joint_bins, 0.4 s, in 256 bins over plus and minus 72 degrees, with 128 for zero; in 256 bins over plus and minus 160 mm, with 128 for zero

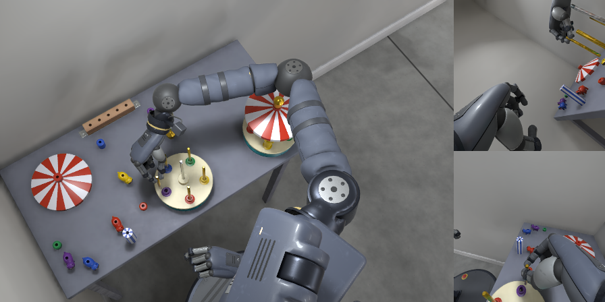R joints 78 43 -86 95 123 -60 -19, 454 -62 977, -50 20 -85, 36 93 1, 0, tips 15 37 124, 16 54 125, 7 45 62, -10 43 56, -22 42 51. L joints -21 -2 -75 112 -115 -105 56, 240 44 930, 51 61 -60, -63 -21 -75, 25, tips 16 -19 107, 17 -75 107, 6 -43 74, -10 -40 66, -21 -39 59. Torso joints 709. Base. Camera 104 154 2216, 19 -30 -94, -77 -63 4

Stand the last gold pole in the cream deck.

127 127 128 128 128 126 125 0 128 128 128 128 128 128 128 128 128 128 128 128 128 128 128 128 128 128 128 128 128 128 66 128 128 128 128 128 128 128 128 128 128 128 128 128 128 128 128 128 128 128
